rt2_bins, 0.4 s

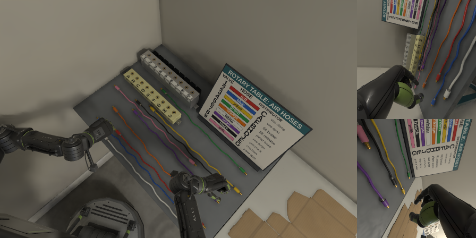R 368 -586 108, -37 -61 -70, 87 -50 -2, 13, tips 15 27 124, 15 66 125, 6 44 74, -10 40 66, -21 39 60. L 501 -37 118, 42 41 -81, -72 70 -2, 12, tips 15 -27 124, 15 -66 125, 6 -44 74, -10 -40 66, -21 -39 59. Base. Camera 225 -436 1034, 40 10 -91, 26 -96 1

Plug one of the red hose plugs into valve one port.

0 107 139 121 126 128 128 221 128 128 128 128 128 128 128 128 128 128 128 128 128 128 128 132 123 115 135 123 138 221 128 128 128 128 128 128 128 128 128 128 128 128 128 128 128 128 128 128
